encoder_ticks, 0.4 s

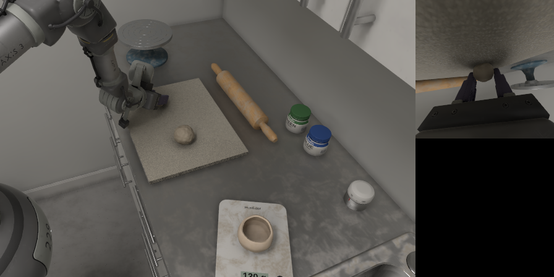R joints -33 68 7 101 2 -44 -8, 528 401 45, 64 51 -57, -63 78 0, 41. Torso joints 314. Camera 297 -442 756, 31 62 -72, 92 -40 5
1668,2820,2124,3192,2070,1552,1955,41,314

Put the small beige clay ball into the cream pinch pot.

1680,2708,2117,3287,2110,1568,1958,38,314
